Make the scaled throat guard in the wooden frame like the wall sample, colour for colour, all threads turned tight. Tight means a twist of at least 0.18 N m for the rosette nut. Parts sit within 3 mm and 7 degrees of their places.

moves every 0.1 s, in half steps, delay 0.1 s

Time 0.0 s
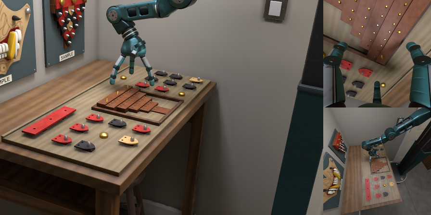C523 R482630621500600500409500542148t500416653i573542653m427542653e523547605

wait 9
R498500498
R491500495502506502500t500506500i495497500m505497500
R480500491505514505500t500512500i490494500m510494500
R471498484506520509500t500511500i490494500m510494500
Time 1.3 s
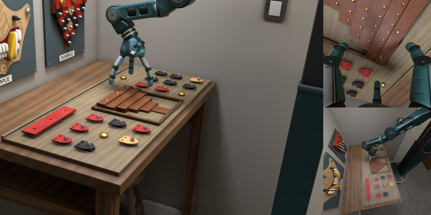C523 R480630620498600502412498547139t500422653i567539653m433539653e522546604

R464498478506526511500t500509500i491495500m509495500
R459498474506530511500t500506500i491495500m509495500
R459494470506534511500t500505500i491495500m509495500
R460492468506536511500t500505500i491495500m509495500
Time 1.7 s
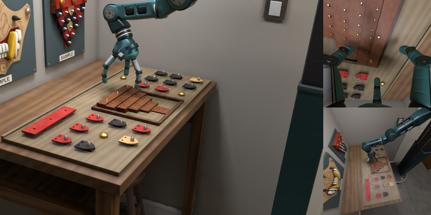C523 R472629615492599508425488565114t500433653i556532653m444532653e522548601

R464494467504536512500t500507500i491495500m509495500
R468494467502534510500t500508500i491495500m509495500
R472492464501534508500t500508500i490494500m510494500
R476492463501536504500t500508500i490494499m510494499
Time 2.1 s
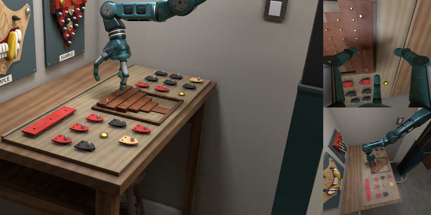C523 R464627607488598513445482582092t500442653i545526653m455526653e523552596

R478492463499538504500t500508500i490494494m510494494
R482492462499538504500t500508500i489494489m511494489
R486494464498536502500t500509499i489494485m511494485
R490494463498536500500t500512493i490494489m510494489
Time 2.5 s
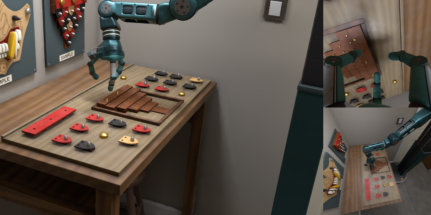C523 R460626599490598516471482594062t500452653i530518642m470518642e524554592

R492492465498536500500t500512489i491495494m509495494
R494496463498536500500t500511487i491495499m509495499
R496496464498538500500t500512490i490494500m510494500
R500496464498538498500t500509494i496497500m504497500
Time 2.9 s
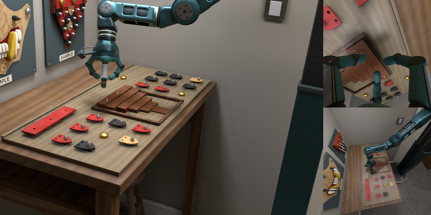C523 R459624591495598517498483598035t500468639i519511637m481511637e526557588

R502498465498536498500t500507498i496498500m504498500
R502498465498536498500t500505500
R505500467498536498500t500504500i498499500m502499500
R505500467498536500500t500506500
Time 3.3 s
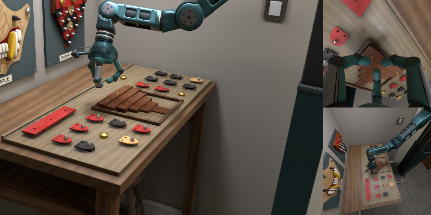C523 R460624584501599516525484596024t500476637i516509637m484509637e529561584

R505500467498536500500t500506500
R505500469498538500500t500501499i499499499m501499499
R505502469498538500500t500501499i496498498m504498498
R507502468496536501500t500502500i500500499m500500499
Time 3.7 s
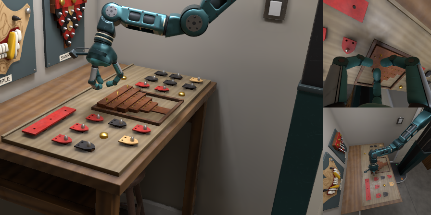C523 R461624576505599514551486585019t500480636i514508636m486508636e533564580

R505500469496536503500i501501500m499501500
R505500469496536503500i502501501m498501501
R503500469495536505500
R501500469495536505500
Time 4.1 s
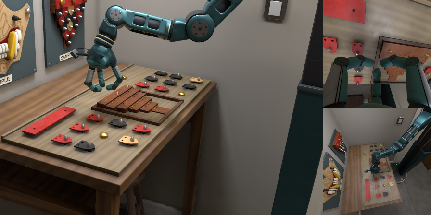C523 R462624570506599509572490568018t500482637i515509636m485509636e537568577

R501498467493536507500
R501498469493532507500
R500498474493528507500
R499496480493522507500
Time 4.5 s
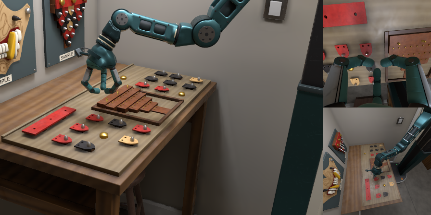C523 R462624563502600503587497549018t500482637i515509636m485509636e541571574

R499496484495514505500
R499500492496508503500
hold
hold
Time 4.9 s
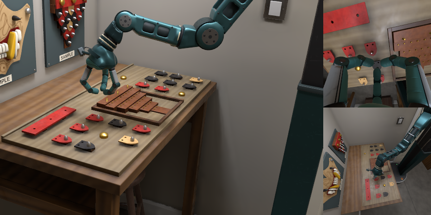C523 R461623561500600500591500543018t500482637i515509636m485509636e543572573

hold
B501500504
B505500515
B511500531
R498500498 B516501547
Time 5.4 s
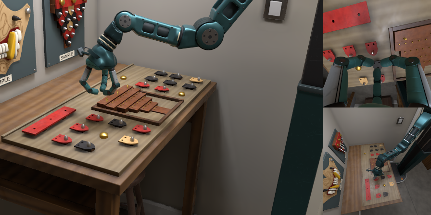C523 R461623557500600500589500545018t500482637i515509636m485509636e541572572

R496502497 B519501559
B522501566
B523501569
R502500498500498500500 B523502569
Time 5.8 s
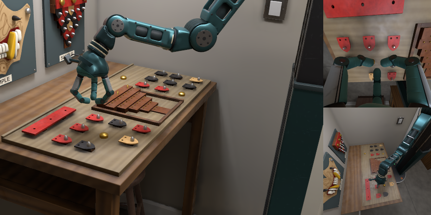C523 R457623534500600500580500560018t500482637i515509636m485509636e533571562

B521501564
B518501553
R500498502 B514501542
B509501528
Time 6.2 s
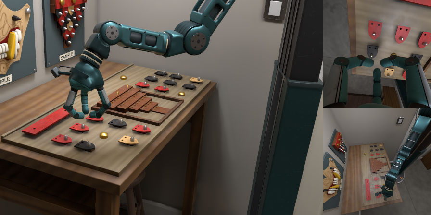C523 R457624510500600500567500575018t500482637i515509636m485509636e527571552

R501498502
R503498505500502500500
R503498505
hold
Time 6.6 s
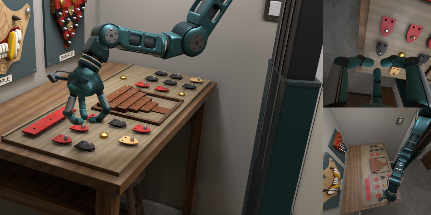C523 R458623506500600500565500576018t500482637i515509636m485509636e527571551

hold
hold
hold
hold
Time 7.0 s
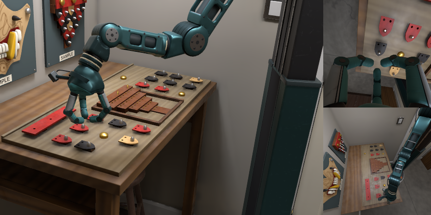C523 R458624506500600500565500576018t500482637i515509636m485509636e527571552

hold
B500500500 E491499
E467497
E437495
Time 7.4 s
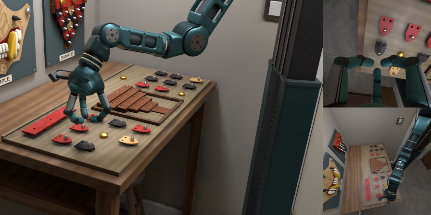C523 R458623506500600500565500576018t500482637i515509636m485509636e527571552

E414494
E411493
E431495
hold
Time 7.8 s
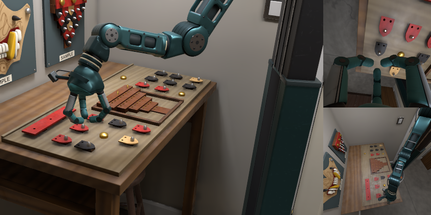C523 R458623506500600500565500576018t500482637i515509636m485509636e527571552

hold
hold
hold
hold
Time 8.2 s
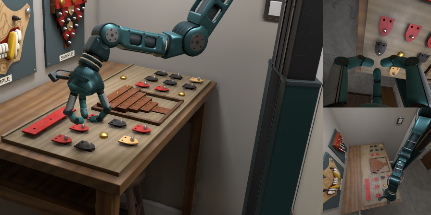C523 R458623506500600500565500576018t500482637i515509636m485509636e527571552

hold
hold
R502500502500504500500
R503502506500508500500
R505512507500514500500
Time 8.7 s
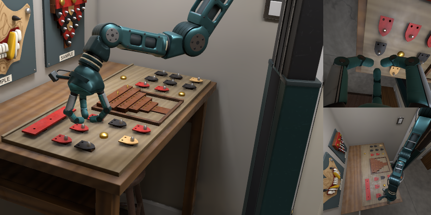C523 R458624507500600500567500574018t500482637i515509636m485509636e528572552

R508524511500518500500
R508544509500514500500
R505556505500508500500
R502552502500504500500
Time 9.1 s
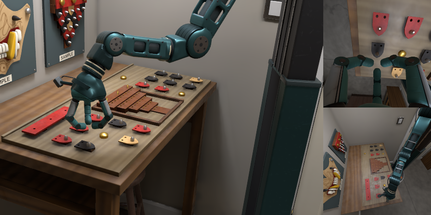C523 R460632509501600500574500567018t500482637i515509636m485509636e530573553

R500538500
R500518500
R500504500
hold
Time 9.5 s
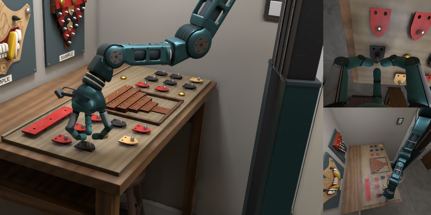C523 R460637509500600500575500567018t500482637i515509636m485509636e530573553

hold
R500512500
R500524498
R502528498
R502524498
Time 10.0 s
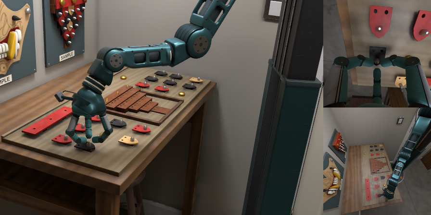C523 R460641508501600500575500567018t500482637i515509636m485509636e530573552

R500520500
R498516500
hold
hold
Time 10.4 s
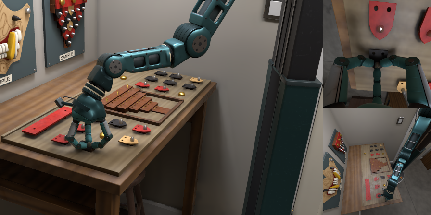C523 R460644508500600500575500567018t500483636i515509636m485509636e529572552

R502502502
R502500502t500502501i498499501m502499501
Rt500505500i496498500m504498500
R500500500i496498500
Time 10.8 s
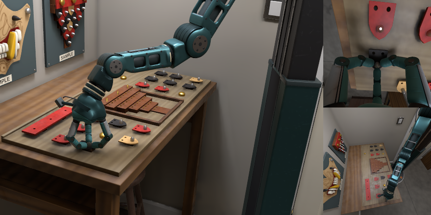C523 R460644508500600500575500567014t500485637i513508636m486508637e529573552

Rt500505500i496498500m504497500
Rt500499500i500500501m504498500
Rt500499500i499500500m501500500
Rt500503498i496497497m503498497
Rt500507496i492495494m507496494
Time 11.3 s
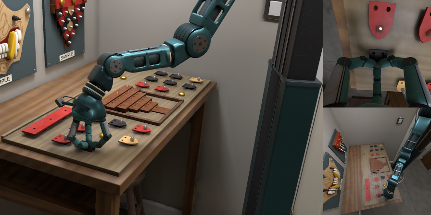C523 R460644508500600500575500567008t500487636i511506636m490506636e529573552

R500500500
R500488500t500504497
R503474504t500504497
R511458514
R520450531m506497496
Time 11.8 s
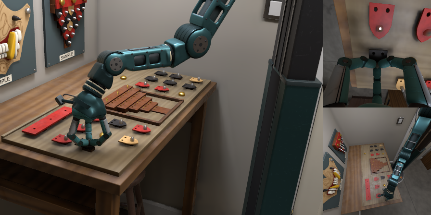C523 R460640509500600500575500567007t500488636i511506636m490506636e531574554

R537458556
R551470576t500505497i492496495m508496495
R560484586t500506496i491495494m509495494
R560496590i490495493
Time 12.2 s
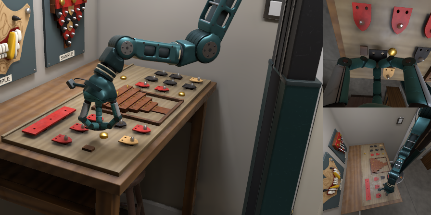C523 R469632522500600499575501567007t500488636i511506636m490506636e544581563

R562502590m509495493
R562502590
R560502590
R560502590
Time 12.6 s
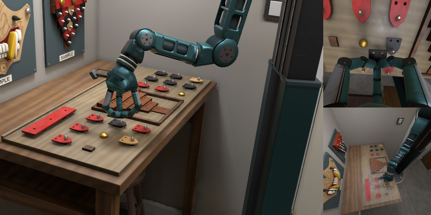C523 R483632541500600499575501567007t500488636i511506636m490506636e561584572

R562500590
R562500590
R560502590
R560502590
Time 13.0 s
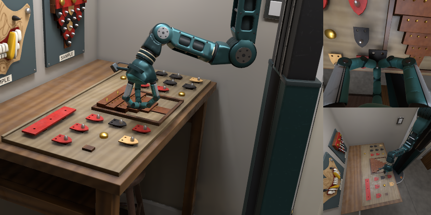C523 R496632561500600499575501567007t500488636i511506636m490506636e576584573

R560506588502498500500
R557512585
R546524570
R535538554
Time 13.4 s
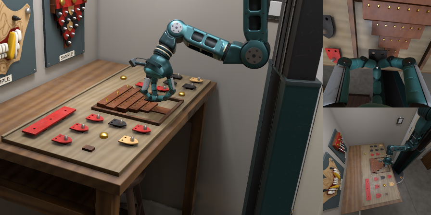C523 R509633580499600499574501567007t500488636i511506636m490506636e583583566

R520540531
R508534511t500504498i493497496m506497496
R500520502i493497495m506497496
Ri493497495m506497496
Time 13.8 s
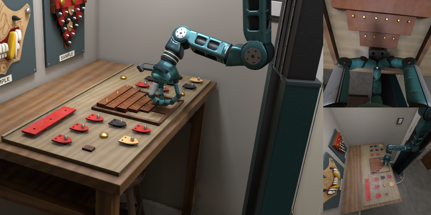C523 R513641585500600499574500567007t500488636i511506636m490506636e583582564

Rt500504497i493497495m506497496
Ri493497495m506497496
R500500500
R502504498500504500500
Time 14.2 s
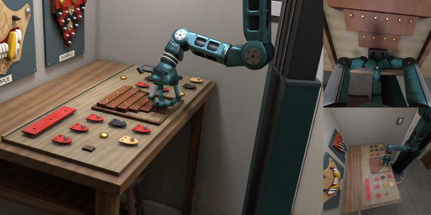C523 R512641585500600500574500567007t500488636i511506636m490506636e583582564

R506508497500508500500i493497495m506497496
R506510497i493497495m506497496
R502508498i493497495m506497496
R498508500i493497495m506497496
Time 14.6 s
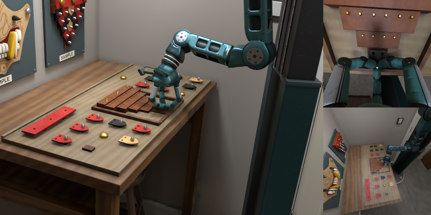C523 R513643584500600500576500565007t500488636i511506636m490506636e584582563

R498510500t500503498i495498497m505498497
R500508500t500501499i498499499m502499499
R500506500t500499500i501500500m499500500
Rt500499500m499501500
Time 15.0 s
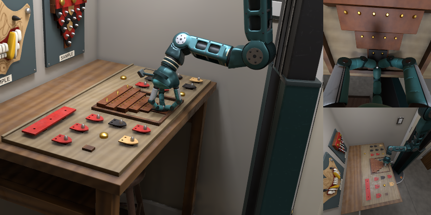C523 R513645585500600500576500565008t500487636i511506636m490506636e584582564

Rt500498500i502501500m498501500
Rt500497500i502501500m498501500
Rt500496500i503502500m497502500
R500498500i503502500m497502500
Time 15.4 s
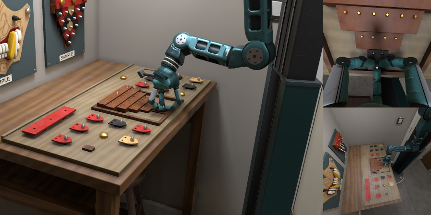C523 R513645585500600500576500565013t500484635i513507635m488507635e584582564

R500488500t500497500m497502500
R500474498t500499500
R495458485i500500501m499500501
R490450467t500501501
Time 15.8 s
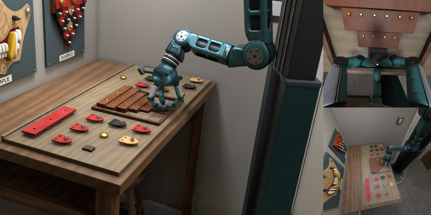C523 R513640583500600500576500565019t500482636i515509636m485509636e584582564

R482458440500502500500
R474470418500504500500
R469484406500504500500
R469494402498504500500
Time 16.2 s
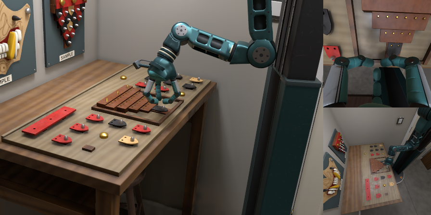C523 R508633567500600501578499563018t500483637i515509637m485509636e586582571

R469502402498504500500
R469504406498504500500
R473508416
R480514430498502500500
